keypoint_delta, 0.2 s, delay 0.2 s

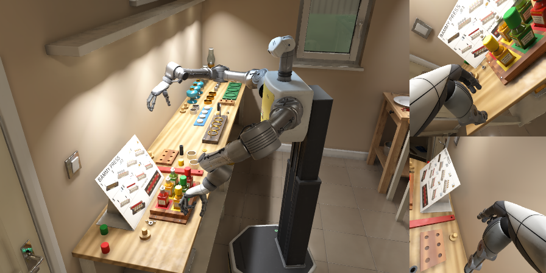R -267 751 1763, 0 100 0, -85 0 -53, 104, tips 9 -10 133, 25 112 135, 6 113 135, -11 113 131. L -49 949 1063, -5 97 -25, 98 0 -20, 52, tips 13 -17 134, 26 -85 136, 6 -85 135, -11 -43 71. Base. Camera 1915, 0 48 88, 100 0 0

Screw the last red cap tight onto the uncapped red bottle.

R500500501500501500500501500r500500500 L500500501504500499496500501t500500501i500500500m500500500r500501499 B523550447
